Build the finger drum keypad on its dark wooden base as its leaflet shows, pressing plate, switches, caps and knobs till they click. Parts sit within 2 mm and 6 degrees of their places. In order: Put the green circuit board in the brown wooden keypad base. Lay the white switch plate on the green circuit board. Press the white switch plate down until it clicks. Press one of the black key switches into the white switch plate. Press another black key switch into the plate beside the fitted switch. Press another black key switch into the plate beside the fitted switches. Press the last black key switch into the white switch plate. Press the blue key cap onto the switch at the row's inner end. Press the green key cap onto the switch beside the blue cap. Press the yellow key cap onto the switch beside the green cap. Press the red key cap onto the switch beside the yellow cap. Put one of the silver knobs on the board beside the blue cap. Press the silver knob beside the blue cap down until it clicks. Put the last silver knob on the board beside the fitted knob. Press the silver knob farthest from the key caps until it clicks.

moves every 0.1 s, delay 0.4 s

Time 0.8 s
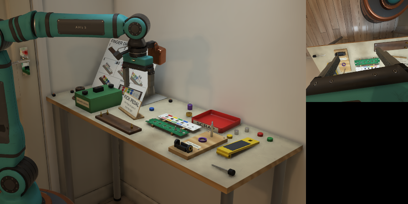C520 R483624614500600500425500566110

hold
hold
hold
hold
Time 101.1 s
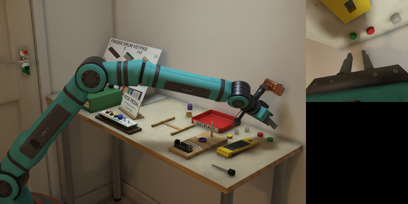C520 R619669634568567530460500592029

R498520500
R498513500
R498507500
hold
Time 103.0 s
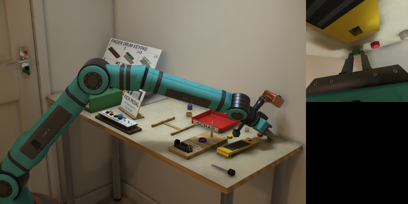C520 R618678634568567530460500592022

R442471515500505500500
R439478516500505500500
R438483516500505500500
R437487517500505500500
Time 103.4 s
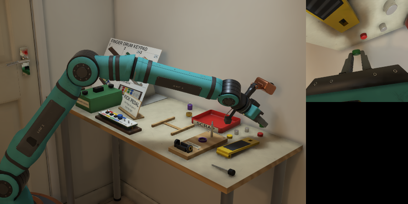C520 R606665637569567528463500593022

R436489518500506501500
R436491517500507501500
R436492517500507501500
R436494517499507500500
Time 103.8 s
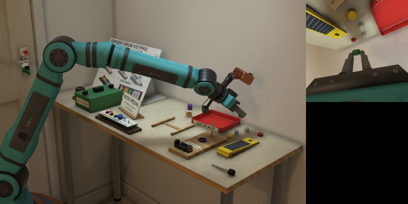C520 R584658643571566523469500595022

R436495517500507500500
R436496518500507500500
R436497518500507501500
R436497518500507501500
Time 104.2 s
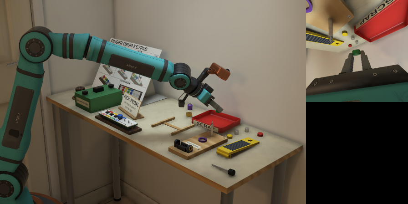C520 R562656650573567517477500597022

R436498518500507501500
R436499517500507500500
R436500517500507500500
R436500517500506500500
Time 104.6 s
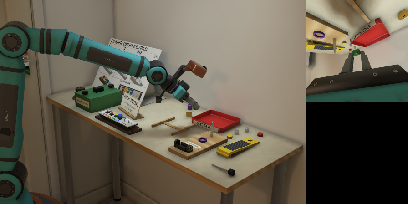C520 R539655656574567510486500599022

R436500518500506501500
R436501518500506501500
R436502518500506501500
R436503518500506500500
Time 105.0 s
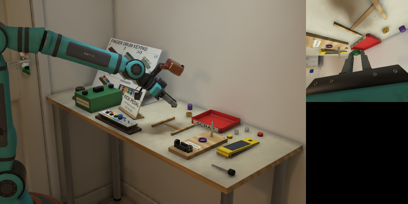C520 R520655662575566505493500600022

R437504518501505500500
R437505518501504501500
R437507517500504501500
R440510516
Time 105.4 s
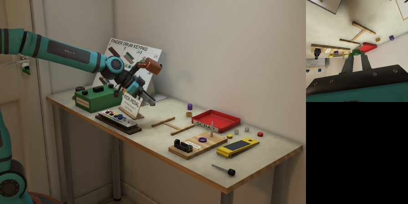C520 R497656668574567499501500600022

R445512515
R456515512
R467517509501500501500
R481516505
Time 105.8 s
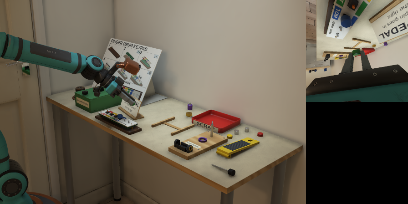C520 R475658675575566495507500600022

R490511503
R496505501
hold
hold
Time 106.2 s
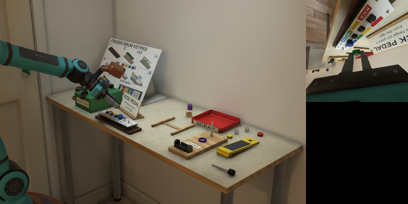C520 R460664679574567495507500600022

hold
hold
R500499499
R500500499
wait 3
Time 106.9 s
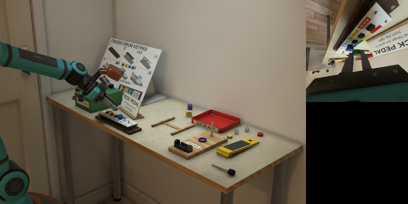C520 R458666680574567495507500600022

R500504500500500501500
R500510500501500502500
R500512500
R500510500
R499507499
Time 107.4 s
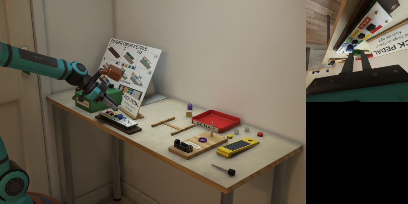C520 R458666679574567495507500600022

R499506499
R499505499
R500503500
R500501500
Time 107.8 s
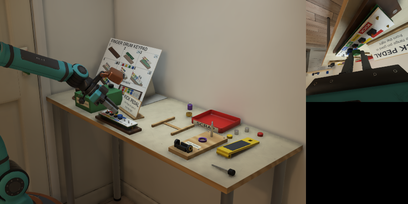C520 R459670680573568495507499600022

hold
hold
R500502499
R500504499
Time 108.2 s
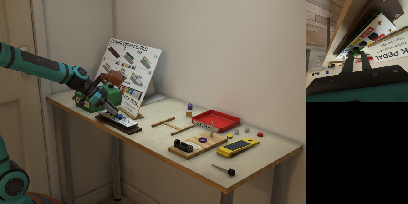C520 R459672680573568495507499600022

R501505499
R501506499
hold
hold
R501504499
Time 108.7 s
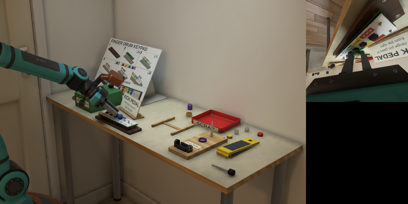C520 R459673680573568496507499600022

R500502499
R500499499
R499497499
R499496499
hold
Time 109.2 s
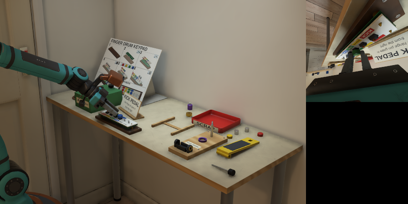C520 R459673680574568496507499600022

hold
R499496500500500499510
R499496500500500499507
hold
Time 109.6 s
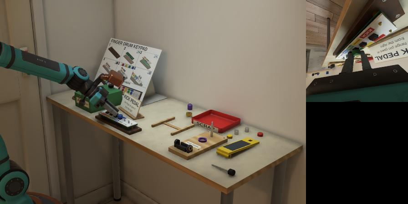C520 R459673680573569495507499600022

hold
hold
hold
R501492499
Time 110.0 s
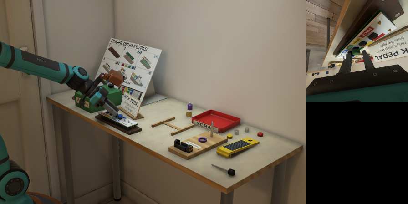C520 R459672680573568495507499600029

R504485498
R512477495500499501500
R523474491500497502500
R539475487500495503500
R551479483500492504500
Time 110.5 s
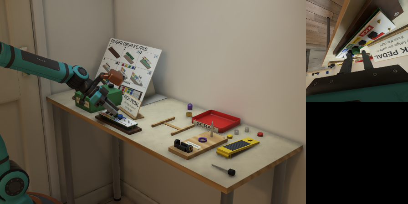C520 R459670680573568495507499600029

R558484481500490505500
R561488479500489505500
R561492479499488506500
R561494479499487506500
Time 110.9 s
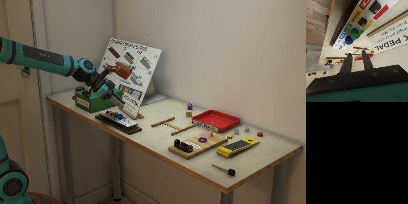C520 R469662677571570498503499600029

R561496480498486506500
R561497480498485506500
R561498480498484507500
R561499481498484507500
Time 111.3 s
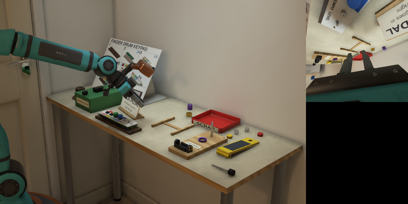C520 R490659670565576508489499599029

R561499481497484507500
R561500481497485506500
R561500481497485506500
R561501481497486506500
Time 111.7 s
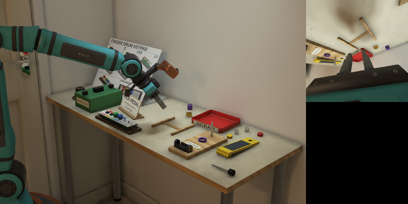C520 R515658662554582518469499595029

R561502480496486506500
R561503480496487505500
R561504480496488504500
R560506481497490504500
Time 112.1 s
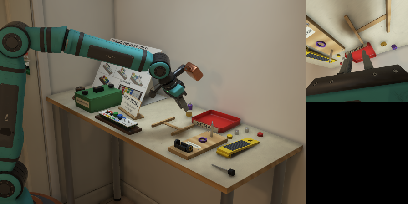C520 R538659655543587524451499587029

R557509481497492503500
R553512483498494502500
R542515486
R530517490
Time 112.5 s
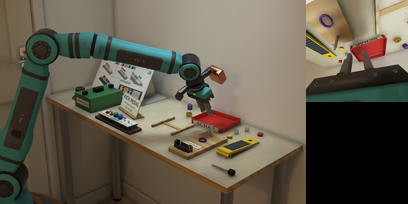C520 R557660648534590526440500580029

R516515494
R507510497
R501505499
hold
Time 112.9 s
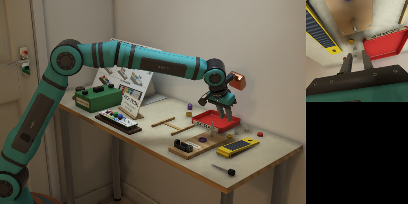C520 R576666642529592526434500576029

hold
hold
hold
hold
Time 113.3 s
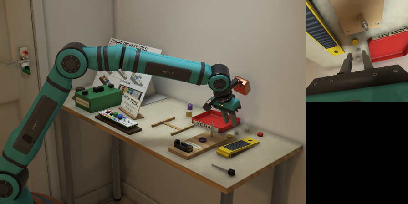C520 R579670641530592526435500576029

hold
R498497501
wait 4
R500512499500500500509
R501524499
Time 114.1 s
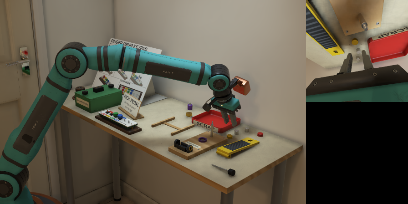C520 R578669642530592526435500576029

R502532499
R501528500
R499520500
R498513500
R499506500
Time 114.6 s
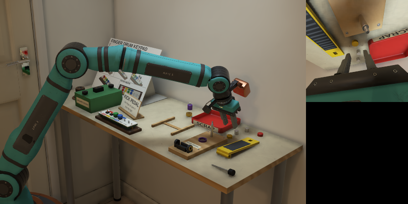C520 R579675641530592526435500576038

R499502500
hold
hold
hold
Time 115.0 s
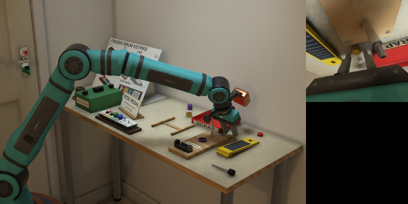C520 R579683641530592526435500576038

R499498500500500500462
hold
hold
hold
hold
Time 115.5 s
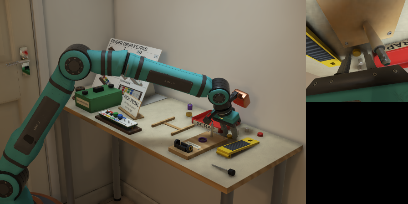C520 R579683642530592526435500576038

hold
R498492500
R497483500
R492471502500499500500
R485463505500498500500
R472459510500496500500
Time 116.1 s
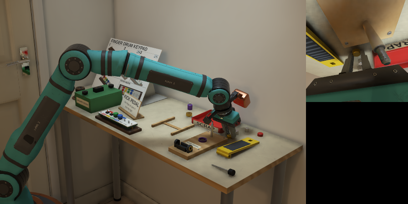C520 R579683642530592526435500576022

R459460514500495500500
R448466518500494500500
R441473520500493500500
R438480521500491500500
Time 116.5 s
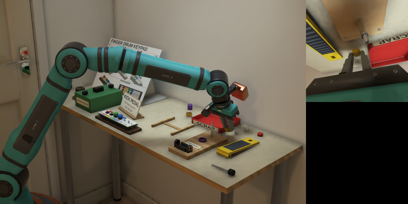C520 R576674643529592526434500575022

R437485522500491500500
R436489523500490501500
R436491523500490501500
R436492522501489501500
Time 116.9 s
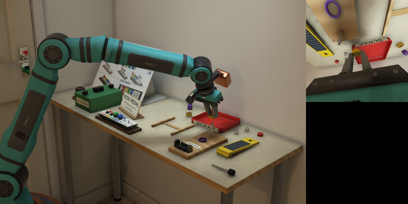C520 R555662650527592529427500568022

R435493522501489500500
R435495522500489500500
R435496523500490500500
R436497523500490501500
